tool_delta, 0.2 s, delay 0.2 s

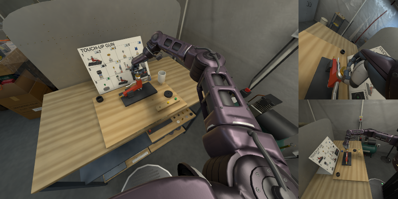R -69 346 475, -13 99 -9, -98 -14 -15, 5, tips 15 26 90, 15 50 92, 5 38 53, -9 36 47, -18 35 43. Base. Camera 1378, 0 77 64, 100 0 0

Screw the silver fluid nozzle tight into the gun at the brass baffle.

R498502500500500500495t500505498i501495498m500500500r500499501l501499501 B500500500
